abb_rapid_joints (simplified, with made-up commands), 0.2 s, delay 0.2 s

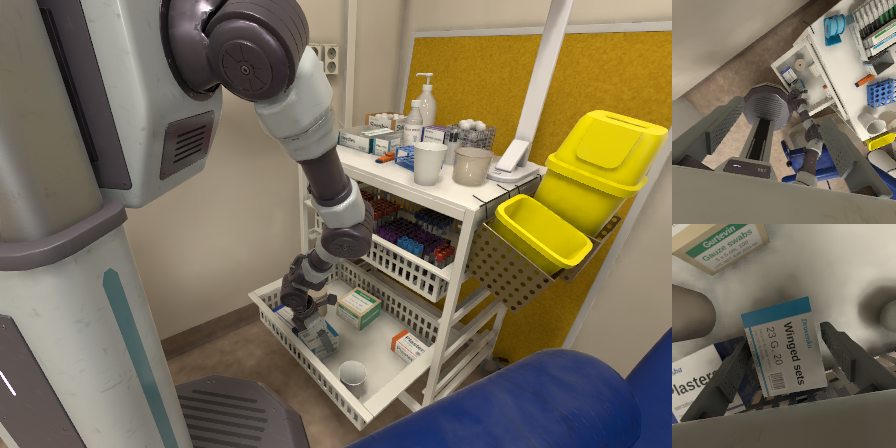R joints 26 20 -91 55 -17 -48 -34, 366 -220 303, 24 -25 -94, -73 -69 0, 93. L joints 154 -17 -146 63 -29 86 -172, 499 -54 1145, 0 0 -100, 0 -100 0, 104. Torso joints 571. Camera -340 -365 1064, 88 13 -46, 16 -99 2
T_ROB_R: MoveAbsJ [26.1,20.4,-91.2,55.0,-16.9,-47.8,-34.2], v10, fine, tool0;
T_ROB_R: g_MoveTo 93.0;
T_ROB_L: MoveAbsJ [153.8,-16.5,-146.5,62.8,-28.7,86.1,-171.7], v10, fine, tool0;
T_ROB_L: g_MoveTo 104.0;
Set_torso [571.0];

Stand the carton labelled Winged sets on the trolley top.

T_ROB_R: MoveAbsJ [26.1,20.5,-91.2,55.0,-17.0,-47.8,-34.2], v10, fine, tool0;
T_ROB_R: g_MoveTo 73.8;
